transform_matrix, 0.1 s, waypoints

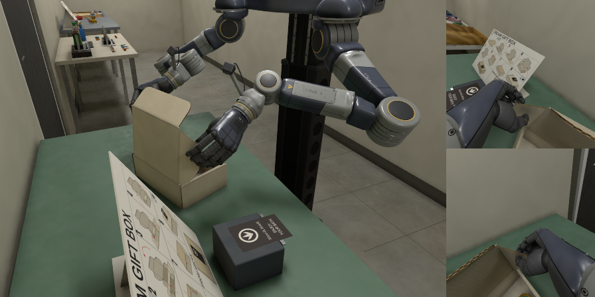R 525 -141 968, 65 44 -62, 56 -83 0, 0, tips 15 44 121, 21 57 125, 4 58 125, -13 62 120, -28 55 109. L 552 150 967, 54 -57 -62, -73 -69 0, 23, tips 14 -28 124, 21 -66 125, 4 -66 125, -12 -68 122, -27 -68 109. Base. Camera 946 689 1328, -59 -65 -48, -73 68 -2
right matrix: 0.509 0.560 0.654 0.525 0.346 -0.829 0.440 -0.141 0.788 0.002 -0.615 0.968; gripper: 0.000; thumb: 0.015 0.044 0.121; index: 0.021 0.057 0.125; middle: 0.004 0.058 0.125; ring: -0.013 0.062 0.120; little: -0.028 0.055 0.109
left matrix: 0.422 -0.728 0.540 0.552 -0.448 -0.686 -0.574 0.150 0.788 0.000 -0.616 0.967; gripper: 0.023; thumb: 0.014 -0.028 0.124; index: 0.021 -0.066 0.125; middle: 0.004 -0.066 0.125; ring: -0.012 -0.068 0.122; little: -0.027 -0.068 0.109
base: 0.000 0.000 0.000

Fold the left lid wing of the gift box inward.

right matrix: 0.514 0.551 0.658 0.525 0.339 -0.835 0.434 -0.140 0.788 0.000 -0.615 0.967; thumb: 0.017 0.053 0.118; index: 0.021 0.051 0.123; middle: 0.004 0.052 0.122; ring: -0.012 0.063 0.121
left matrix: 0.424 -0.728 0.539 0.552 -0.449 -0.686 -0.572 0.153 0.786 0.000 -0.618 0.967; thumb: 0.015 -0.029 0.123; index: 0.021 -0.065 0.126; middle: 0.004 -0.067 0.125; ring: -0.012 -0.066 0.121
